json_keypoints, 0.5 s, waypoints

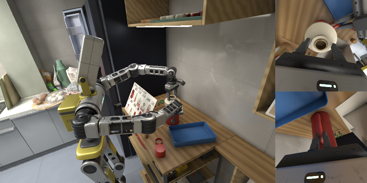R 578 89 962, 12 60 -79, -98 20 0, 14. L 596 176 1063, 0 0 -100, -82 -57 0, 72. Base. Camera 303 -751 1630, 3 89 -46, 99 -9 -12
{"right": {"points": [564.3, 16.7, 1056.7, 594.9, 85.9, 962.0, 562.0, 92.4, 962.1]}, "left": {"points": [595.6, 175.9, 1182.7, 557.8, 149.5, 1062.7, 633.4, 202.5, 1062.8]}, "base": [0.0, 0.0, 0.000]}

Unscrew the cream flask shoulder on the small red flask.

{"right": {"points": [564.5, 16.5, 1056.6, 589.1, 87.0, 962.1, 568.4, 91.1, 962.2]}, "left": {"points": [595.4, 176.3, 1182.6, 554.3, 197.2, 1062.6, 636.7, 155.6, 1062.6]}, "base": [0.0, -0.1, 0.000]}
